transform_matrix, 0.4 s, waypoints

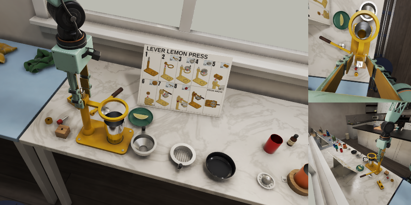R 450 -399 223, 0 -1 -100, -100 0 0, 52. Base. Camera -138 -768 879, 70 11 -71, 23 -97 8
matrix: -0.004 -1.000 -0.001 0.450 -1.000 0.004 -0.007 -0.399 0.007 0.000 -1.000 0.223; gripper: 0.052
base: 0.000 0.000 0.000

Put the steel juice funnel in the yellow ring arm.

matrix: -0.004 -1.000 0.000 0.450 -1.000 0.004 -0.009 -0.399 0.009 0.000 -1.000 0.232
